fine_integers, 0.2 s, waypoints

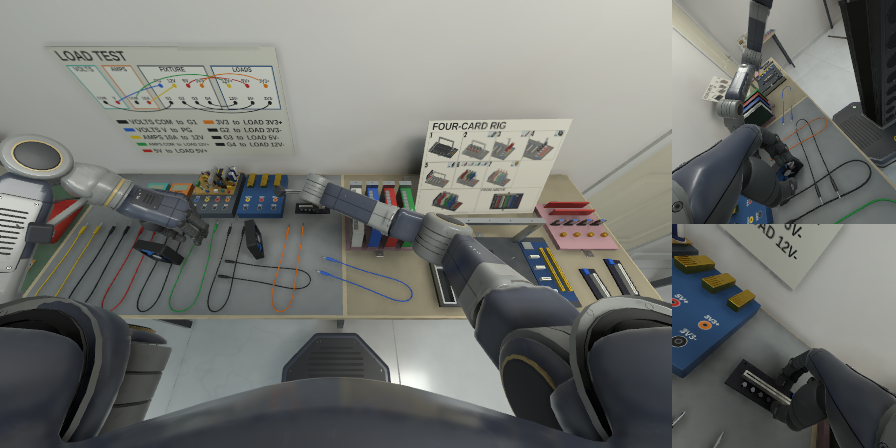R 583 66 22, 0 0 -100, 100 0 0, 22, tips 15 28 125, 23 65 125, 7 65 125, -10 40 66, -21 39 60. L 347 329 208, 0 -1 -100, 0 100 -1, 23, tips 15 -28 124, 24 -65 125, 6 -66 125, -10 -40 66, -21 -39 60. Base. Head 0 57. Camera 103 2 647, 54 0 -84, 0 -100 0
58260,6583,2194,-22162,-22189,-19,2224,1469,2792,12455,2332,6507,12506,655,6526,12537,-972,4036,6619,-2102,3885,5979,34716,32891,20790,2,-31399,115,2265,1484,-2777,12439,2362,-6533,12535,639,-6551,12507,-996,-3982,6637,-2139,-3881,5955,0,0,0,-11,9993

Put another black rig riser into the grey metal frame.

58280,6586,1953,-22162,-22204,-40,2212,1454,2798,12454,2331,6511,12504,654,6531,12534,-979,4037,6540,-2076,3877,5975,34707,32906,20786,2,-31400,115,2259,1487,-2718,12466,2358,-6576,12540,634,-6492,12502,-1001,-3975,6640,-2075,-3886,5884,4,0,0,-30,9984
